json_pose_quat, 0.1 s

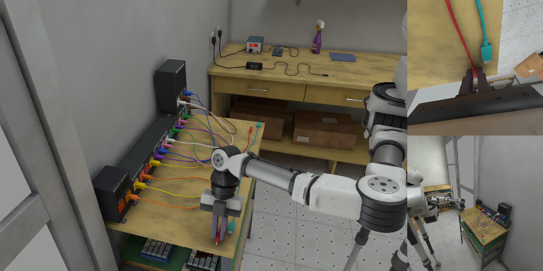R 654 312 15, -1 39 -92, -100 -2 0, 11. Base. Camera 525 847 721, 25 -79 -56, -96 -29 -2
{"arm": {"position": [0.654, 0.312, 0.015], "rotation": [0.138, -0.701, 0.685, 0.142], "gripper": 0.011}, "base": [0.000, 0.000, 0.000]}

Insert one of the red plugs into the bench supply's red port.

{"arm": {"position": [0.654, 0.311, 0.022], "rotation": [0.137, -0.702, 0.685, 0.142], "gripper": 0.000}}
